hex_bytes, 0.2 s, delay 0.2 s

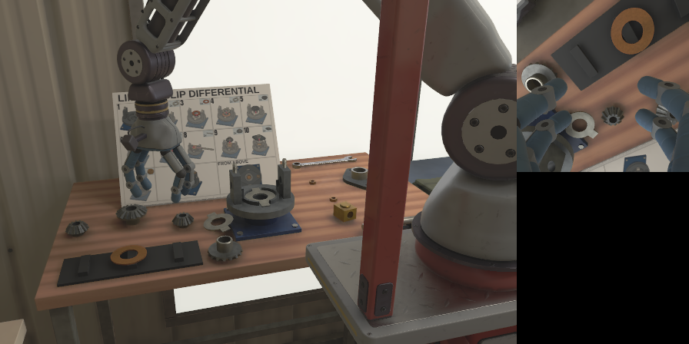R -199 355 808, 0 100 1, -95 0 32, 67, tips 19 -42 146, 18 42 147, -18 42 146, -18 -42 146. Base. Camera 496, -1 37 93, 100 2 0

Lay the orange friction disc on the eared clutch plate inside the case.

8D890395C8097FE6DE768800800800800800800800800800800800800800800800
